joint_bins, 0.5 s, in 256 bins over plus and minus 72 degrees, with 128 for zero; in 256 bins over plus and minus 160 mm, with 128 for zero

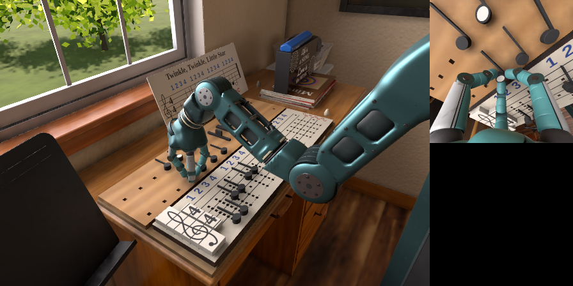R joints 45 20 102 11 -82 166, 417 -310 45, 1 0 -100, -87 48 0, 16, tips 0 -17 152, 14 8 152, -14 8 152. Torso joints 635. Base. Camera 432 315 528, -11 -84 -53, -99 15 -3

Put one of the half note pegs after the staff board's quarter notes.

136 127 145 133 112 125 0 128 132 126 124 125 126 132 125 126 128 128 128 128
